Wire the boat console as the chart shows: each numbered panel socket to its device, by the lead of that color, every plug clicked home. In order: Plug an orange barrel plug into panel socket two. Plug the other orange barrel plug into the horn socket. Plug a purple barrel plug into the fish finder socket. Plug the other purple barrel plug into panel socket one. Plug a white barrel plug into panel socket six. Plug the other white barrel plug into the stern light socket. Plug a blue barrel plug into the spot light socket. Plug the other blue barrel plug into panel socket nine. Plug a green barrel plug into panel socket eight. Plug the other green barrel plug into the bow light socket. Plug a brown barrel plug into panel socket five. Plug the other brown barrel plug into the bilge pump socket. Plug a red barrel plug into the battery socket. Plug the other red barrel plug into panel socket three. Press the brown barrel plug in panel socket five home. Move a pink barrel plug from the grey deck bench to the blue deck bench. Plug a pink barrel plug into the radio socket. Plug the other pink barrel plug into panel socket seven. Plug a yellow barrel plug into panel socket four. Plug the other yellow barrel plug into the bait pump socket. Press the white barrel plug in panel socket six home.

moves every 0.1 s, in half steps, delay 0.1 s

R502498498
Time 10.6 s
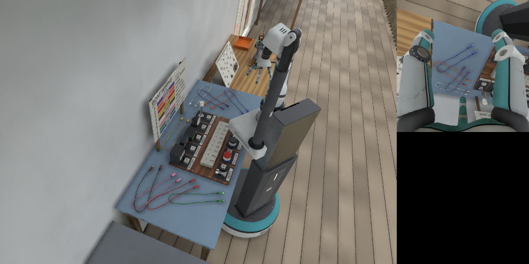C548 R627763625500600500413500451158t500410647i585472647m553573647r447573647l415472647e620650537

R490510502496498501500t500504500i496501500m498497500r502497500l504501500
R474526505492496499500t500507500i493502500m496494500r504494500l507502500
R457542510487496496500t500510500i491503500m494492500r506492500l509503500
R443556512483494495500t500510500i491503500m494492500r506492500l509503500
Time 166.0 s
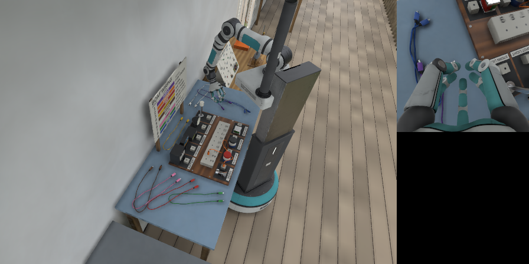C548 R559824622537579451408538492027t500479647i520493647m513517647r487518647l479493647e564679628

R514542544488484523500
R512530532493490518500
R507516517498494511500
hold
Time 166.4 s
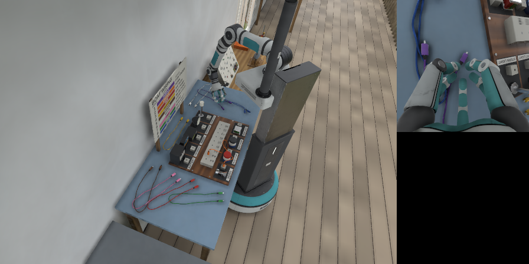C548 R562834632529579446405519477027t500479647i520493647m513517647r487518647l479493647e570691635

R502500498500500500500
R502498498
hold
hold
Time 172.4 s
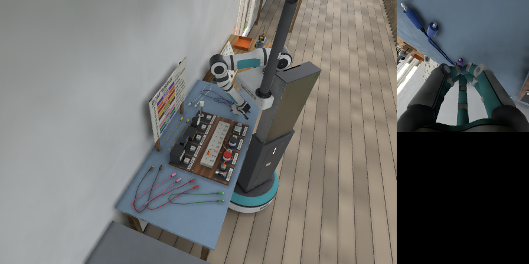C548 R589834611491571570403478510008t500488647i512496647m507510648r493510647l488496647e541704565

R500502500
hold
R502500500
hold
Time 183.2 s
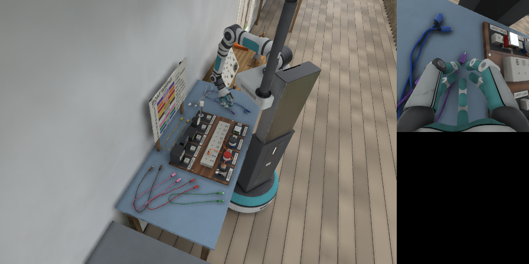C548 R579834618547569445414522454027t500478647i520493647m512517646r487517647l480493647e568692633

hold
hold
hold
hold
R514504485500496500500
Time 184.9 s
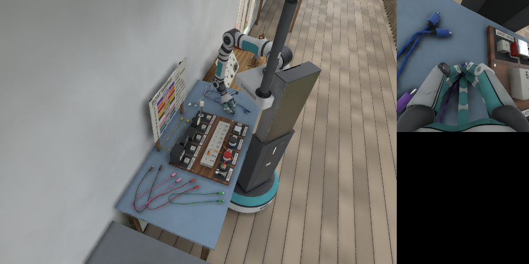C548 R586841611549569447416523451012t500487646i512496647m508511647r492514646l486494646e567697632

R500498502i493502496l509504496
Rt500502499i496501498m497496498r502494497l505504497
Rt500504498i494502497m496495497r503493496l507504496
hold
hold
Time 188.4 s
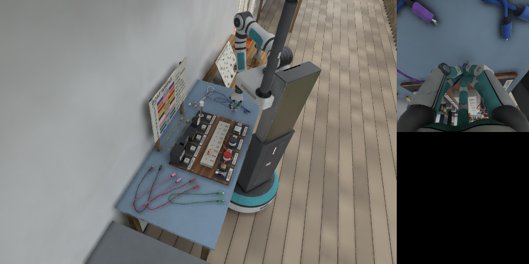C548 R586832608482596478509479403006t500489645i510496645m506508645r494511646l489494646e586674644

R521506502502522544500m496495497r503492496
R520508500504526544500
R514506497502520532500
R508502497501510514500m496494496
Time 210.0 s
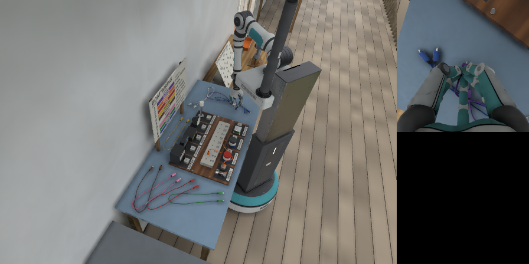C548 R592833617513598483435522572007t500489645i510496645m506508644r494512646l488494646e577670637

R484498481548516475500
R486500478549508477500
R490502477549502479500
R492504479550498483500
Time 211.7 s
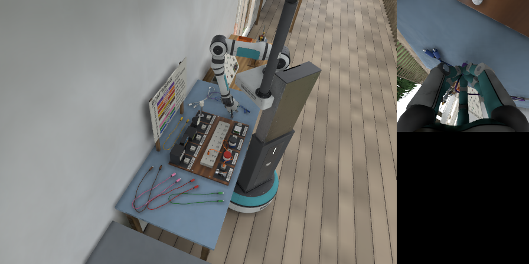C548 R588834610537580547440482578007t500489645i510496645m506508645r494512646l488494646e542685586

R499514492496500503500i496502498m497497498r502494497
R494508491489500508500t500502499l506504497
R495504493482500515500m498497498l506504497
R497500494473500521500
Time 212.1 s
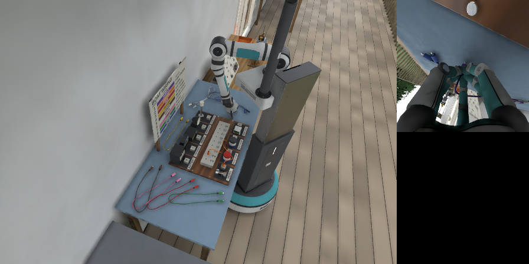C548 R587836609535582545440482578007t500489645i510496645m505508645r493512646l487495647e542686586

R500498498470500524500
R503500504470500524500
R505500505472500523500
R507500505472500523500
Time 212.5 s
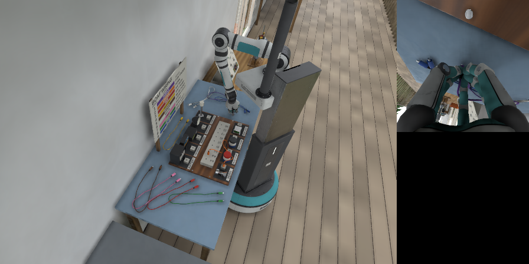C548 R586836608521594528442489581008t500489645i510496645m506508645r494513646l487494646e547679601

R507500507472500523500
R508498509470500524500
R507498507470500524500
R507500507473500521500
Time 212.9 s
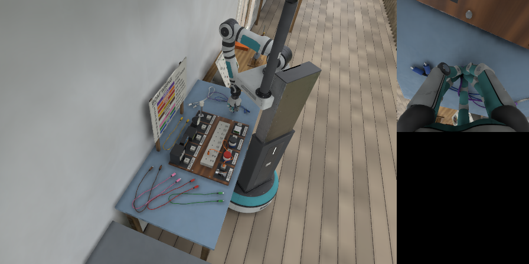C548 R587835609506600508444497583008t500489645i510496645m506508645r494513646l488494646e560675623

R507500505475500521500m498497498
R507500505475500521500l505504497
R507502505477500518500
R507502505479500516500r501493497
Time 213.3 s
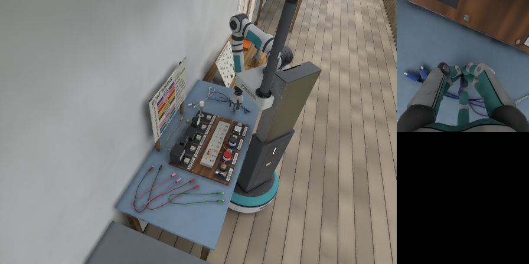C548 R587834610491599489444504582007t500489645i510496645m506508645r495513646l488494646e577674639

R507502503479500516500
R506502501484500513500
R504502499500500502500i496501498
R499502496513500492500
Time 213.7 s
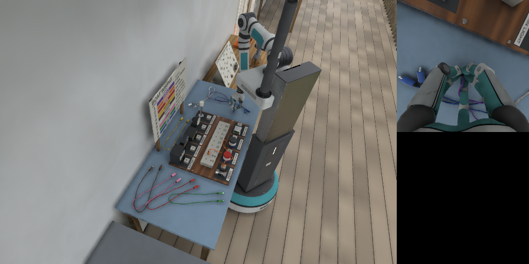C548 R588834611481595476443509582008t500489645i511496645m506508645r495513646l488494646e589676646

R499502494518500487500
R499502494519500484500
R501502496519500484500
R502502498516500487500
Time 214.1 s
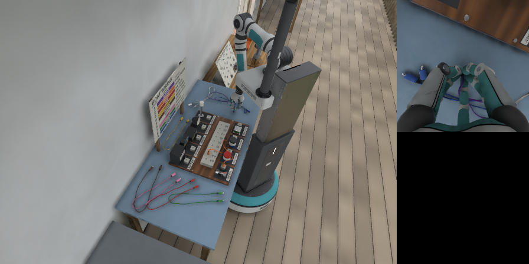C548 R588835610489599487444505582007t500489645i510496645m506508645r495512646l488494646e580675641

R504502499509500492500
hold
hold
hold
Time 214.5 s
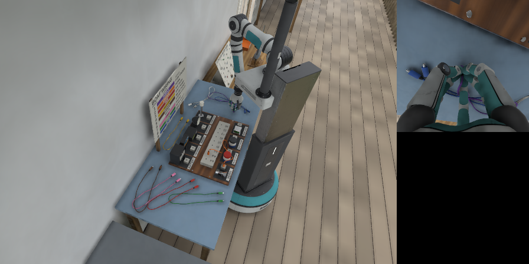C548 R588835611496600494444502583006t500489645i510496645m506508645r495511645l489494646e574674636

hold
R497502494511500492500
R494502491521500484500
R494500489527498481500
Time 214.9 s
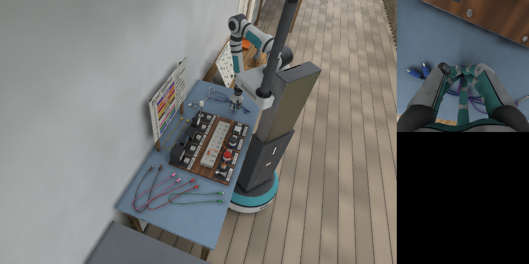C548 R588835610500600499444500583006t500489645i511496645m506508645r494510645l489495646e566675629

R494502491529498479500
R496504491529500479500
R496504491527500479500
R497504492527500481500
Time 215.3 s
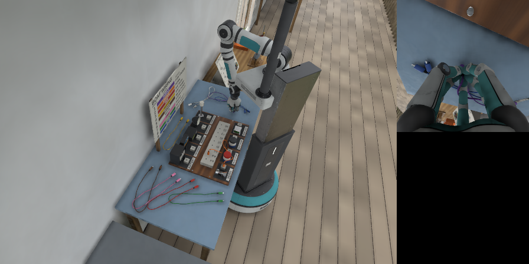C548 R587835609513598517443493582005t500489645i510496645m505508645r495509645l490495645e553677613

R497504494525500483500
R501502496516500487500
hold
Rt500501500i499501499m499498499r500498499l502502499
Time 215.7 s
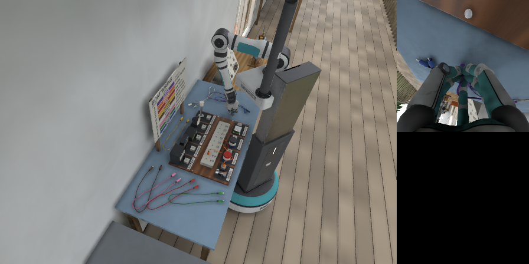C548 R586836608525591533442487580004t500489645i509497645m505508645r495509645l490496645e545681596

Rm499499500
R502500500i498501499m499498499l503502498
R499504496t500502499m498497498r501497498l504502498
R499508494
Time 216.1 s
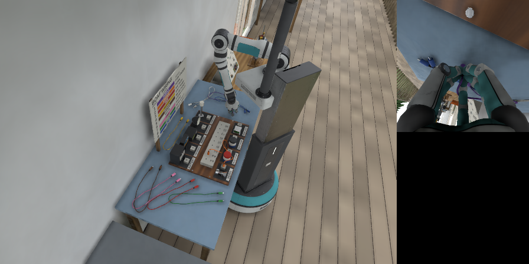C548 R586836608526591533442487580005t500489645i509497644m505508645r494509645l490496645e545681596

R499506496491500508500
R502502502479500518500r501497499
R505498505473500521500
R507498507471500521500
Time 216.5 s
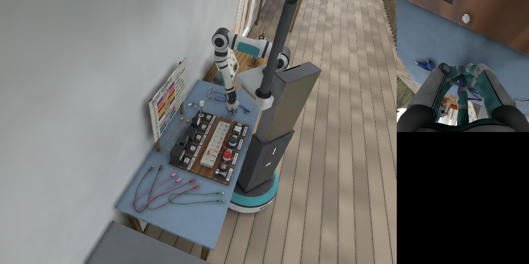C548 R585836607520594527442489581004t500490645i510497645m506508645r495509644l490496645e547680601

R507498507472500523500
R507498507472500523500
R509500506471500521500
R509500506471500521500
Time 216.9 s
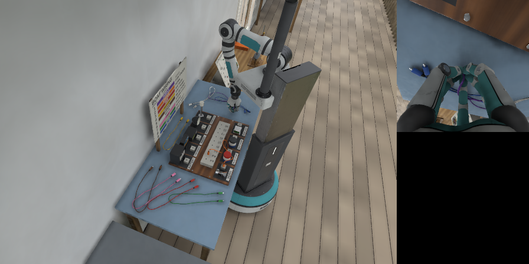C548 R586835608505600507443497582005t500489645i511496646m507508645r495509645l490496645e560676622

R507500507473500521500i495502497
R507502507477500520500l504502498
R507504507479500518500
R507504505477500518500
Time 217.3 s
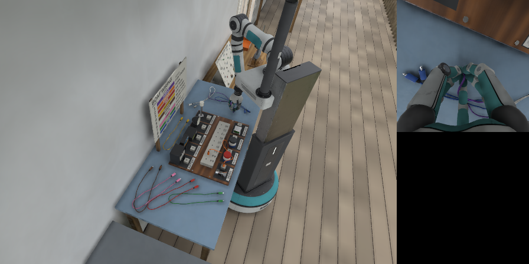C548 R587835609489599487443505582005t500489646i512496646m507508645r494509645l489496645e580675641

R507506505477500518500
R509506504479500516500
R509506502481500516500
R506506499488500510500
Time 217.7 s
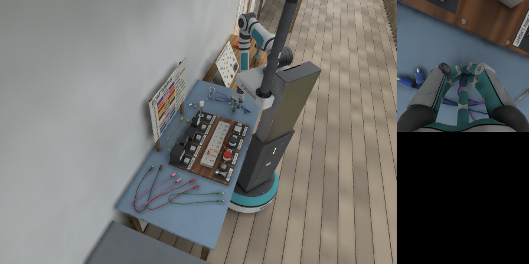C548 R588835611479594473442510581006t500489646i513496647m508508645r494509645l489496645e592676648

hold
hold
R497504494507500495500
R496502491514500487500
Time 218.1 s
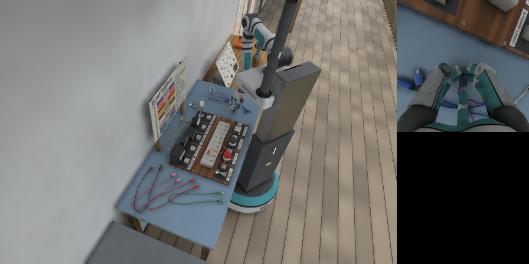C548 R588835611475592469442512580006t500489646i513496647m508507645r495509645l489496645e596678650

R496502489518500485500
R496500491519500484500
R499500492519500484500
R501500496521500484500
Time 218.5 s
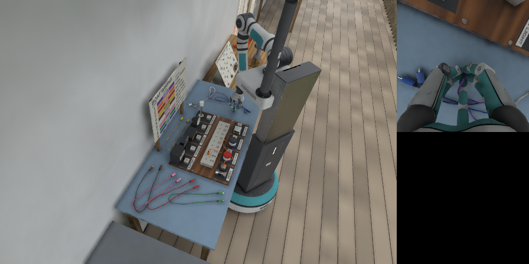C548 R587835610485597481443508582005t500489646i513496646m507508645r494509645l489496645e584675643

R504500497521500484500
R504500497514500489500
hold
R504502501
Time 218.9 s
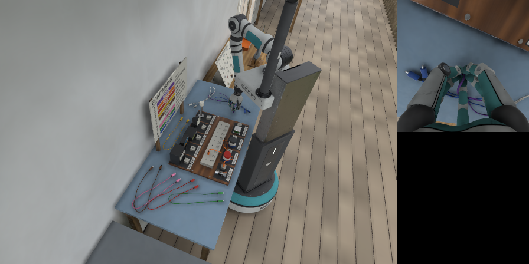C548 R587835610495600494444502583005t500489645i511496645m507508645r494509645l489496646e573674635

hold
hold
hold
R504502501
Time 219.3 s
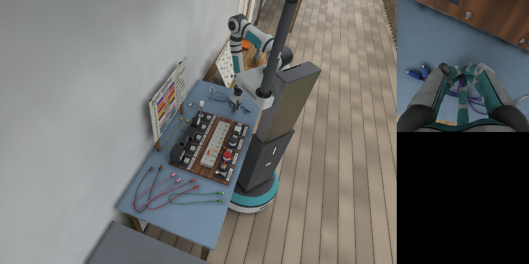C548 R588835610496600495443502582005t500489645i510496645m506507645r494509645l489496646e572674635

R507502503
R507502503
R504502501
hold
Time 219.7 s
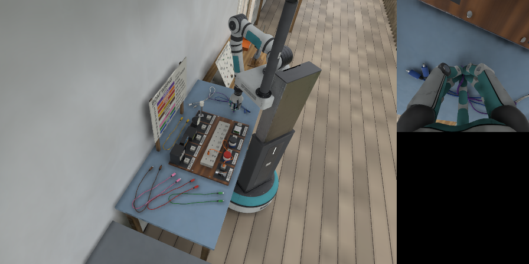C548 R588835610496600495444502582004t500489645i510496645m506507645r495508645l490496645e573674636

hold
Rt500509495i486505492m491489492r507489492l513505492
Rt500514491i480507486m487483486r512483486l520507486
R502500500t500514491i479507485m487483485r512482485l521507485
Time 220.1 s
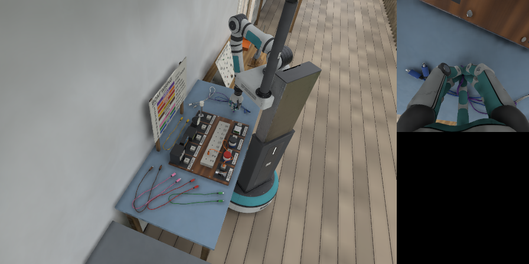C548 R588835611496600495444502583002t500490645i509497645m505507644r495508645l490496645e573674636

Rt500515490i479507484m487482484r513482484l522508483
R502498498i479507483m487481483r513481483l523508482
Rt500516489i478508482m486480482r514480482
Ri477508481m486479481r514480481l524509480
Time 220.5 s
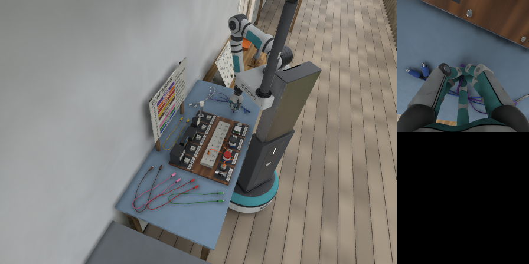C548 R588834611496600495444502583001t500491644i508497644m505507644r495507644l491496645e573674636

R504498499t500517488i476508480m485479480r515479480l525509479
Rt500518487i475509479m484478479r516478479l526510478
Ri474509478m484477478r516477478l527510477
Rt500519486m483477477r516477477l528510476
hold
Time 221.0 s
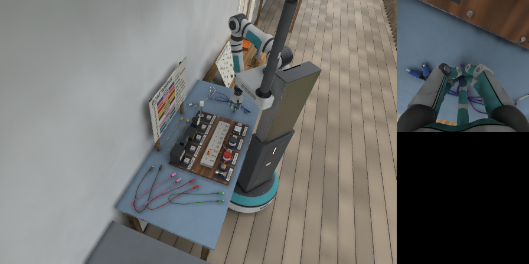C548 R588834611496600494444502582001t500491644i508497644m505507644r495507644l491496645e574674636

hold
R502494500
R502486500
R502478500
R502474500
R504480497
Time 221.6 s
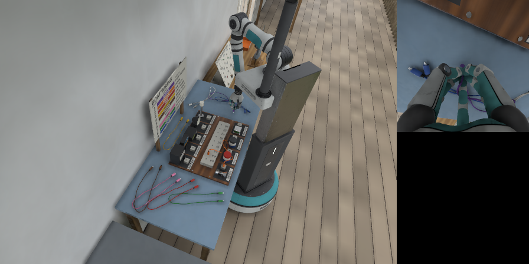C548 R588831611496600495444502582001t500491644i508497644m505507644r495507644l491496645e574670635

hold
hold
R502500500
R502494500
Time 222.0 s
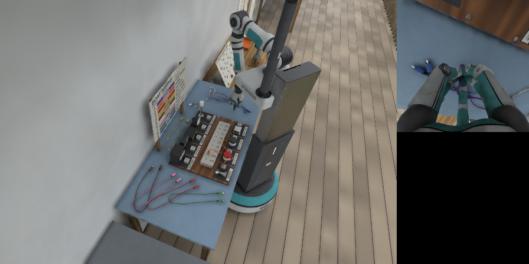C548 R588829611496600494444502582001t500491644i508497644m505507644r495507644l491496645e574669635

R502468500499498496500
R500436502499498494500
R492410512503498495500
R482398526506498497500t500520485i472510475m482475475r517475475l529511474
